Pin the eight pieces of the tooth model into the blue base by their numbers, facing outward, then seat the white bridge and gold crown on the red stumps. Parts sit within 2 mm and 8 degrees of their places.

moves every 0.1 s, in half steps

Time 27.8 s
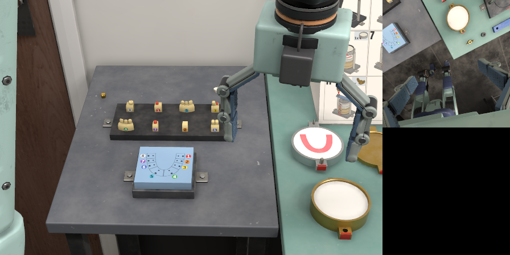C541 R529619377501600500596499471138e468513324

hold
B505500500
B519500500
B534500500
B543500500
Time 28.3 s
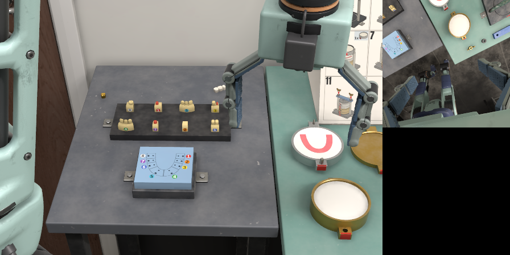C541 R531619387501600501596499471138e470513331

B543500500
B533500500
B517500500
hold
hold
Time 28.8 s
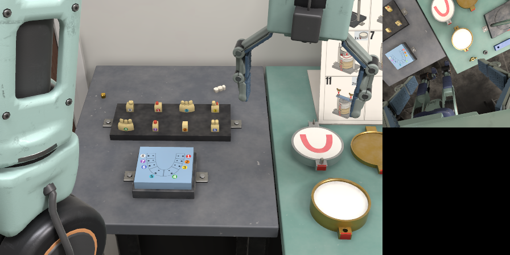C541 R535619398501600500596500471138e475513345

hold
hold
hold
hold
R493506509500504500460
R484514522500512500460
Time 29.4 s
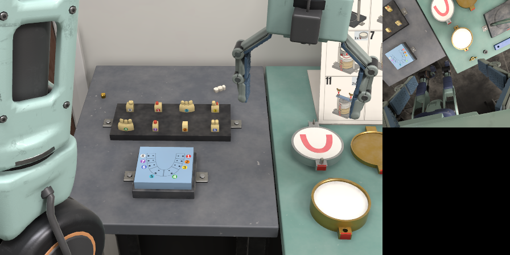C541 R534620398501600500595500470135e475513345

R470526541500522500460
R456534558500532500460
R444540575500540500460
R437542584500544500460
R435542588500546500460
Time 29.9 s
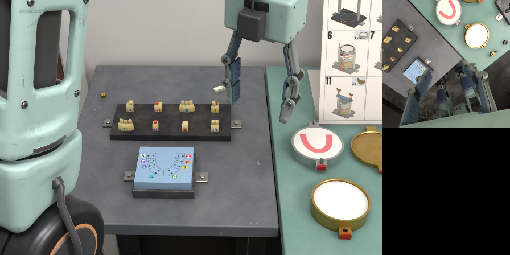C541 R522629416501600500581499442068e476515355

R435540588500548500460
R435540586500548500474
R437542586502548500500
R437542586502546500500
R435542588502546500500
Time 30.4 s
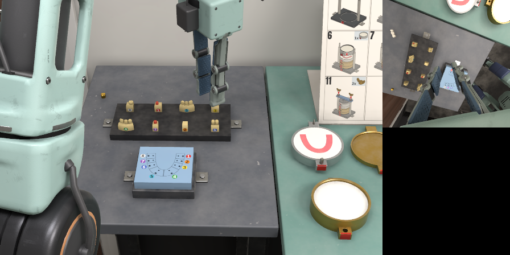C541 R506639437500600499552499414028e474523373

R435542588502548500500
R437540584502548500500
R437542584502546500500
R442540580502542498500
R453536566502536498500
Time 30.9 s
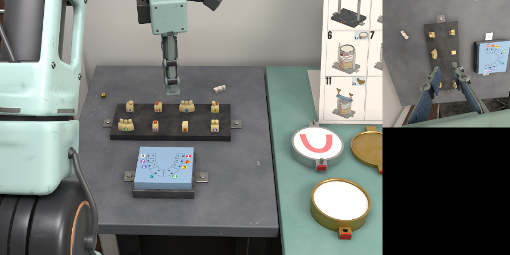C541 R489651461500600499511499401028e466536392

R465528549502528500500
R481516526502516500500
R493506511502506500500
R498502504
hold
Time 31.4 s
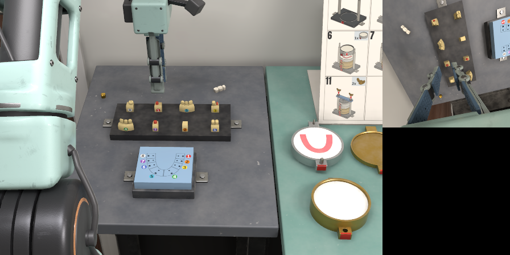C541 R482656471500600499493500400028e463542397

R500500500
hold
hold
hold
R498508500
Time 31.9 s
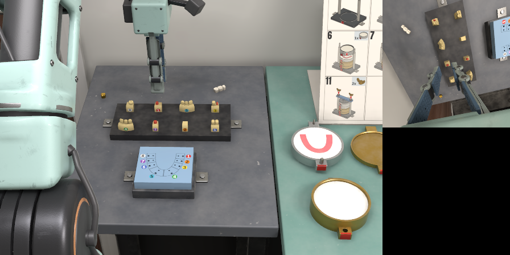C541 R482656471500600500493500400028e463542397

R498516498
R496528498
R494534497
R496538498
R498538498
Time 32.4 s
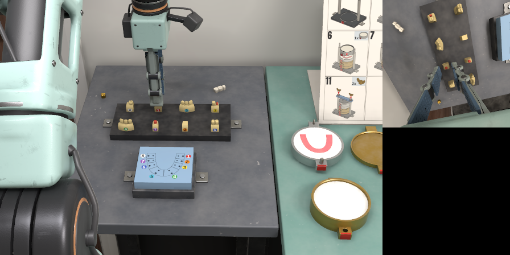C541 R481664470500600500493500400028e463545400

R500532500
R500524500
R500514500
R500508502
hold
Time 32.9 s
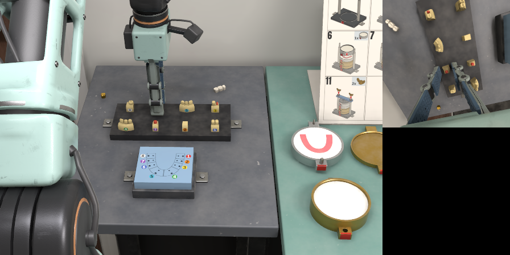C541 R481670470500600500493500400028e463548402

R500500500
R500498498500500500481
hold
R500500500
hold
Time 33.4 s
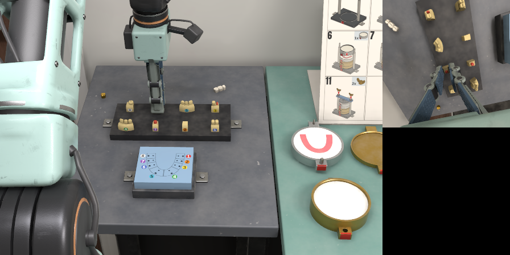C541 R481670470500600500493500400015e463548402

hold
hold
R500500500500500500493
hold
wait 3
R500488500
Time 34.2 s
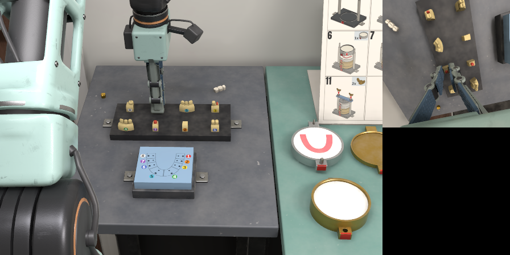C541 R481670470500600500493500400015e463548402

R500474500
R500456500
R502448498500498500500
R503460490500488500500
R506480479500476500500
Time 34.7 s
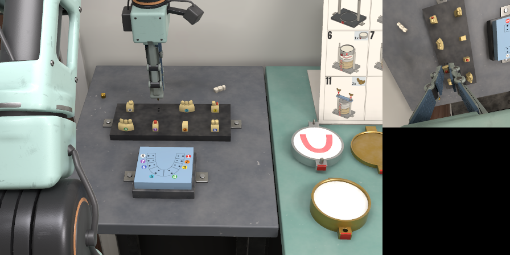C541 R481660470500600500495500400015e463542397

R512494461500462500500
R515498449498448502500
R518498440498436502500
R518500438498432500500
R519500436500430500500
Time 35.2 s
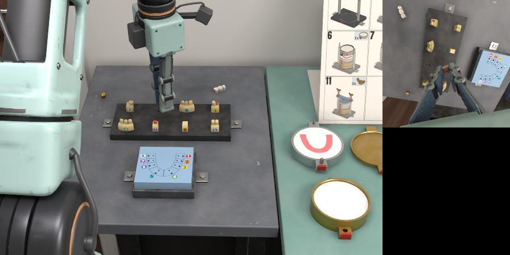C541 R485659455500600500546500411015e468534389

R519500436500432500500
R519500434498430500500
R519500436498432500500
R518500440498434500500
R518500442498438500500
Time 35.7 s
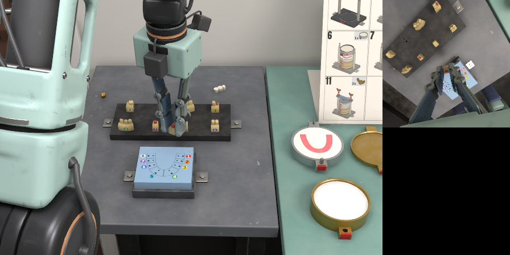C541 R490659437501600500591499458015e475526377

R515500451500448500500
R510500465500460500500
R504504480498478500500
R503508492498492500500
R502510498
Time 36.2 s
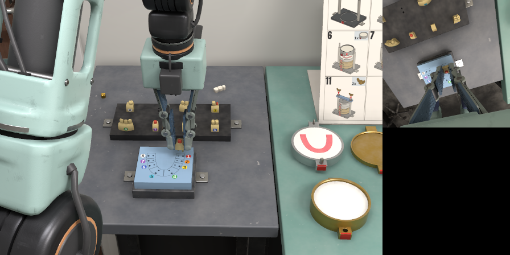C541 R492659429501600500599499487015e478524373

R500508498500500500500
R500504500
hold
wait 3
R498502500
R498504500
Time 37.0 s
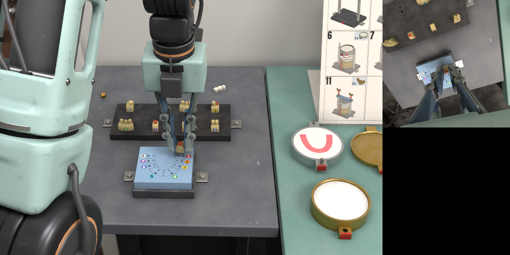C541 R492661429501600500599499487015e478524373

R500506500
R500508500
R500506502
R500506500
R500508500
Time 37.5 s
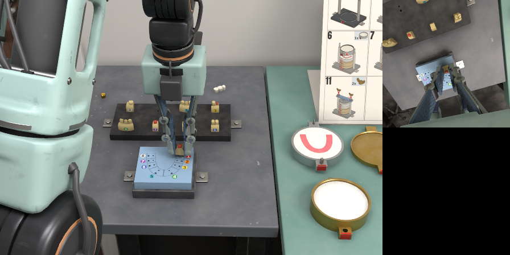C541 R492662429501600500599499487015e478525374

R500510500
R500508500
R500506500
R500504500
R500504500
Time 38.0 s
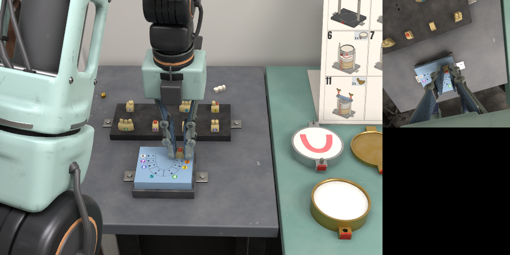C541 R492664429501600500599499487015e479526376

hold
hold
R500500500
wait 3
R500500500500500500510
R500500500500500500506
hold
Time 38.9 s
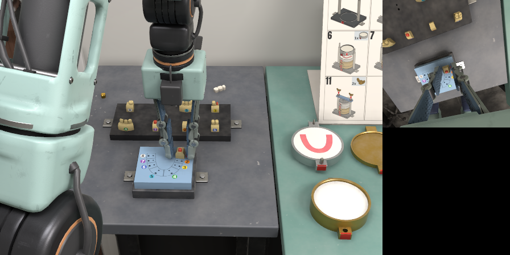C541 R492664429501600500599499487023e479526376

hold
R500496500
R500486500
R500474500
R500462500500502500500
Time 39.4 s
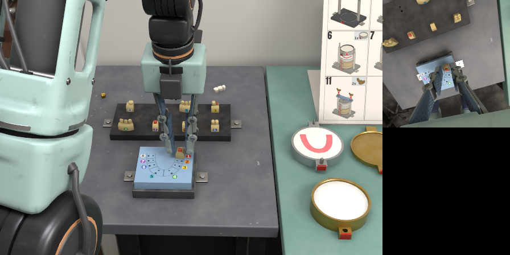C541 R492660429501600500599499487021e478524374

R500462504500508500507
R499478512500520500500
R500494522500534500500
R501500528500548502500
R501500534500558502500
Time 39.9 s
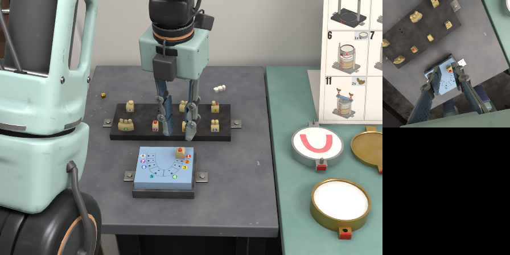C541 R492656434501600500590500457028e476524373

R498500536500564500500
R500500538500566500500
R500500538500564500500
R500500538500564500500
R498502538502566500500
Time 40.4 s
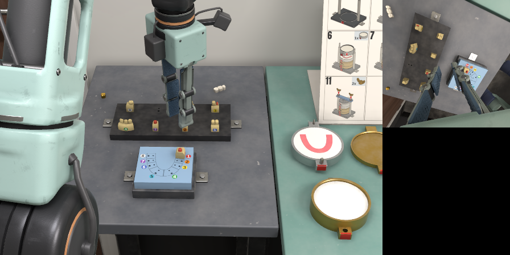C541 R492656445500600500549500413028e472528381

R500504538502566500500
R500508536502564500500
R501518534500558500500
R499528526500546498500
R500532518502532498500
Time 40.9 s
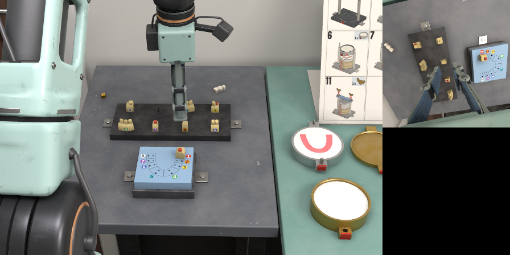C541 R492661453500600500498500400028e468534389

R501526510502518500500
R502516504
R500508500
hold
hold
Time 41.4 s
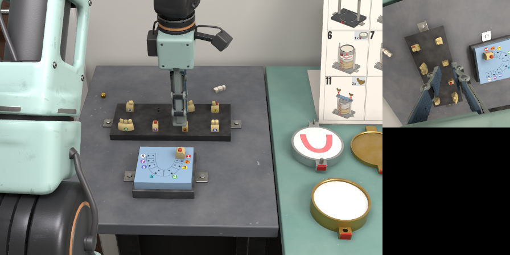C541 R492664454500600501493501400028e468536392

hold
R500512500
R500522500
R500528500
R500524500
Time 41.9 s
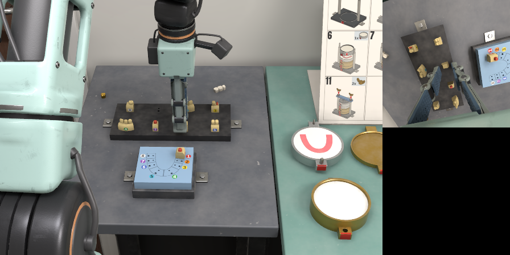C541 R492668454500600501493501400028e469538394

R502514502
R500506500
hold
hold
R500500500
R502500500500500500481
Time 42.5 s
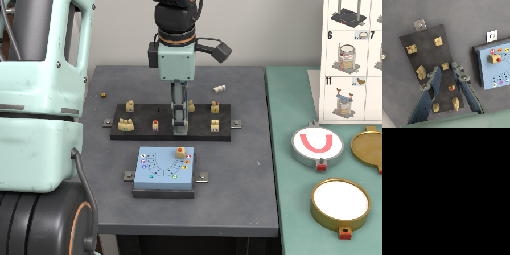C541 R492670454500600501494501400028e469539395

hold
R500500500
hold
hold
hold
R500500500500500500493
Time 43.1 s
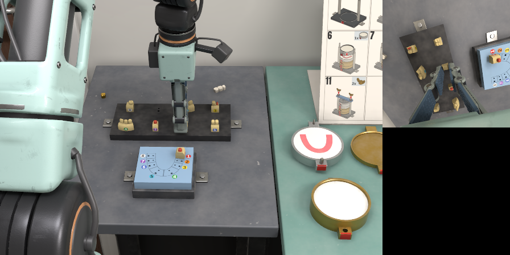C541 R492670454500600501493501400015e469539395

hold
hold
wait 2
R500488500
R500472500
R500448500
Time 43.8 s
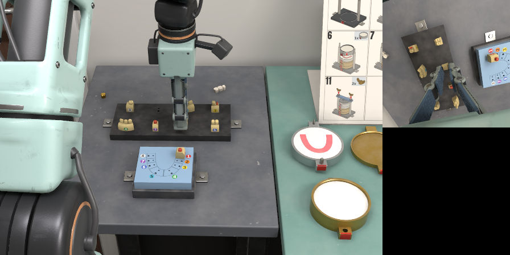C541 R492668454500600501493501400015e468538393

R500434498500498500500
R499442492500490500500
R500460484500478500500
R499482472498464500500
R498494462498452500500
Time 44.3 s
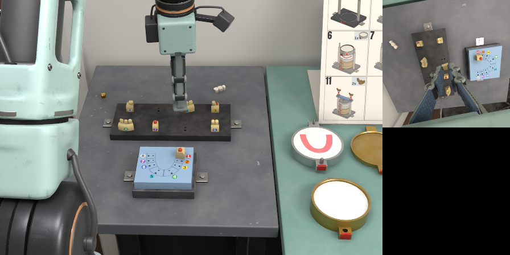C541 R492654451500600501510501400015e468530385

R499500456500442500500
R499500452500438500500
R499500452498438500500
R497500451498438500500
R499500452498436500500
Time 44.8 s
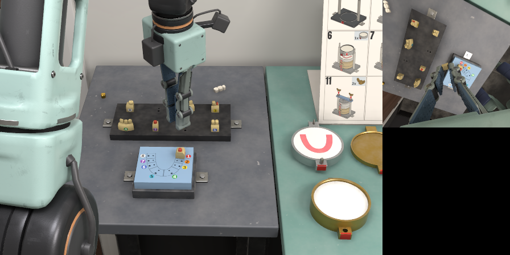C541 R492654438500600501562500422015e472524376

R499500450498438500500
R499500454500440502500
R498500458500442502500
R500504464498452500500
R499510474498466500500
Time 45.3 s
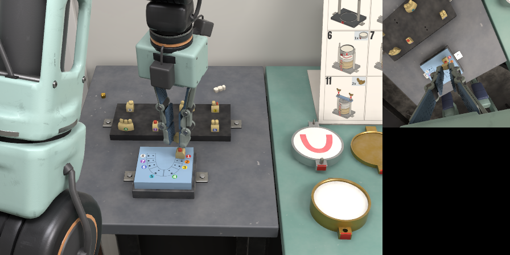C541 R491655426500600500594500466015e474520368

R498520484500480500500
R499528492500492500500
R500526498
R500518500
R500508500
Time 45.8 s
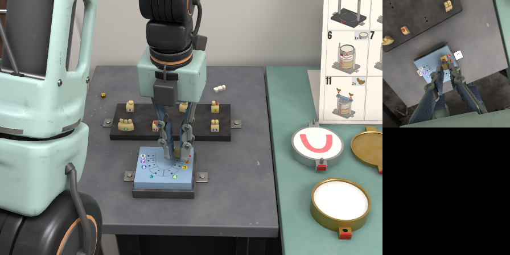C541 R491660423500600500597500475015e476522371

hold
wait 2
R502502502
R501502506
R502504504
R500504502
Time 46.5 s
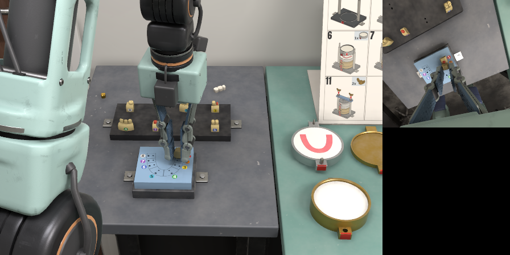C541 R491661424500600500597500475015e476523372

R500506500
R500506500
R500506500
R500508500
R500510500
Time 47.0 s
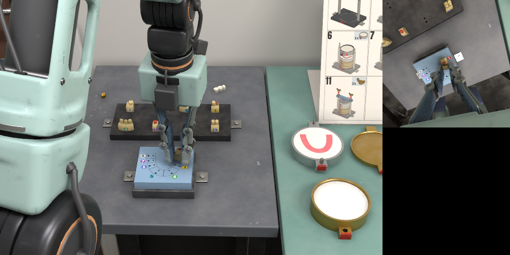C541 R491663424500600500597500475015e477523373

R500508500
R500506500
hold
R500502500
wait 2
R500502500500500500510
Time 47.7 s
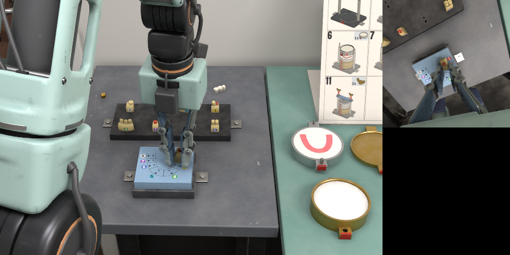C541 R491664424500600500597500475015e477524374

R500502500500500500506
hold
hold
R500494500
R500482500
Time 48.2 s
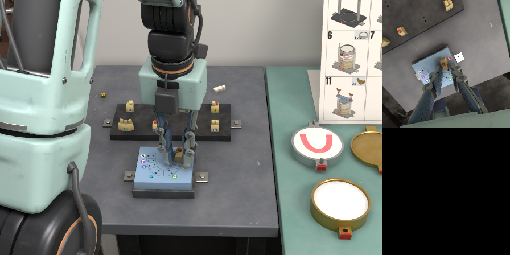C541 R491664424500600500597500475021e477524373

R500468502
R502460504500502500500
R505466513500512500507
R511482527500524500500
R517494546500540500500
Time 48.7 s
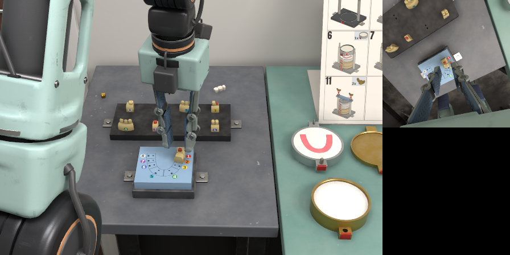C541 R492656426500600500595500469027e475521370

R524500565500556500500
R527502573500566500500
R528502577500570500500
R530500579500572500500
R532500582502574498500
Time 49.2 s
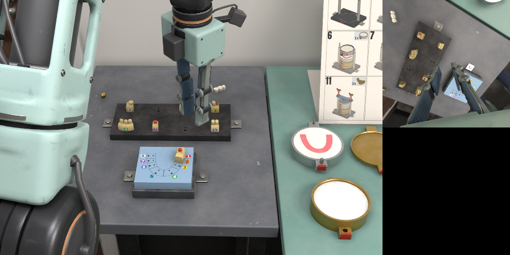C541 R500656447499600500557500418028e475531384

R530504579502572498500
R528510577502568500500
R525520567502560500500
R519532552502548498500
R512532535502532498500
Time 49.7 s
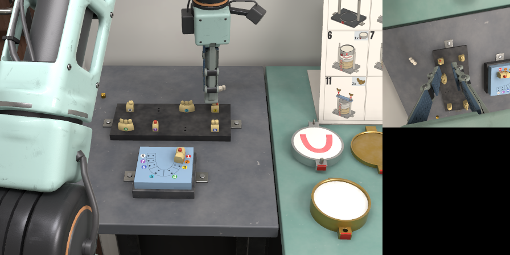C541 R507660466500600500500500400028e475545398

R506524517502516498500
R504514504
hold
R500502500500500500500
hold
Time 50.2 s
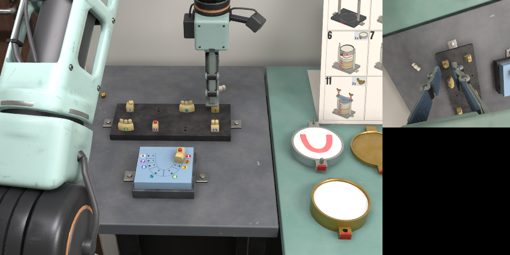C541 R508664468500600501493501400028e475548400

R500500500
R500506500
R500518500
R500526500
R500526500
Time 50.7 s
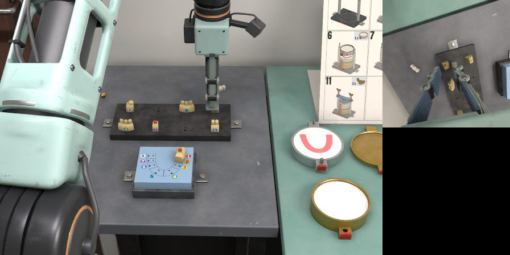C541 R508667468500600501493501400028e476550402

R500518500
R500510500
R500506500
hold
hold
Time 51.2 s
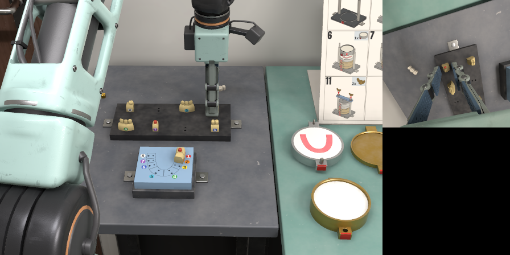C541 R508670468500600501493501400028e476551402

R500498500500500500481
hold
hold
hold
hold
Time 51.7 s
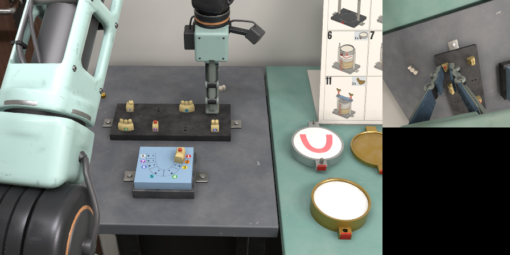C541 R508670468500600501493501400015e476551402

R500500500500500500493
hold
hold
R500488500
R500472500
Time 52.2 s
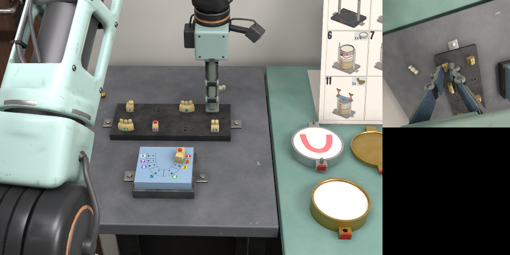C541 R508668468500600501493501400015e476550402

R500448498
R498434496500496500500
R494442483500488500500
R487462469500478500500
R479482450500460500500
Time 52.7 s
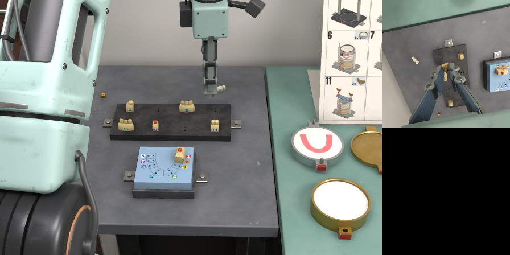C541 R506655463501600502506502400015e474541395

R473494429498446500500
R468498416498438500500
R467498412498434502500
R467500410498432502500
R467500410498432500500
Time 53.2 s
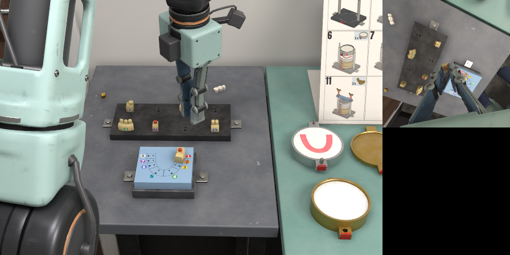C541 R497654440500600501562501422015e473527380

R467500412498434500500
R468500416498438500500
R475504431498448500500
R481510450498462500500
R489520473498478502500
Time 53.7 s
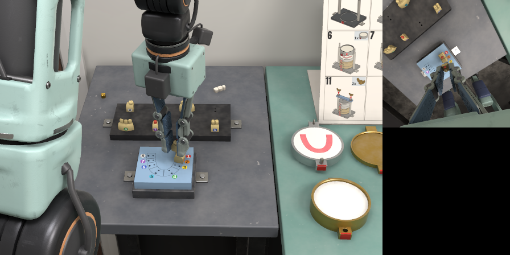C541 R490655422501600501591500458015e472519367

R497528490
R500528496500498500500
R500518498
R498508500500500500500
R500502502
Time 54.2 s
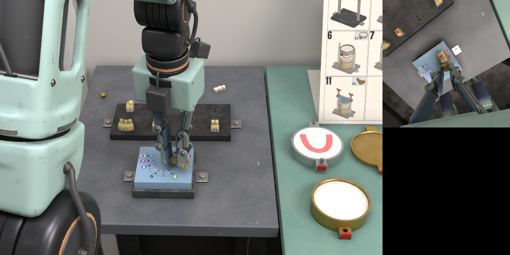C541 R490661421500600501592500462015e474521370

hold
hold
hold
R502500502
R502502504
R502504502
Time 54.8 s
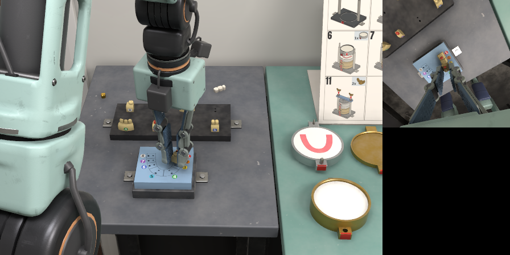C541 R490661421500600501592500462015e474521370

R500504500
R500504500
R500506500
R500508500
R500508500
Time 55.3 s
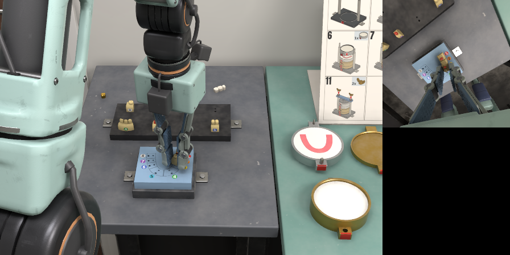C541 R490663421500600501592500462015e474522371

R500508500
R500508500
R500506500
R500504500
hold
hold
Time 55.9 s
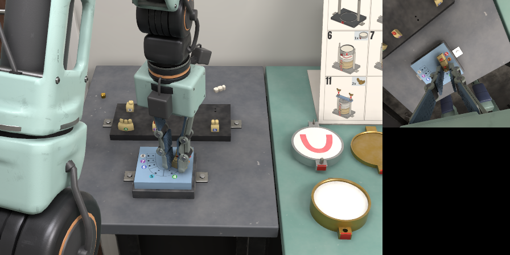C541 R490664422500600501592500462015e475523372

R500502500500500500510
R500502500500500500506
hold
hold
R500496500
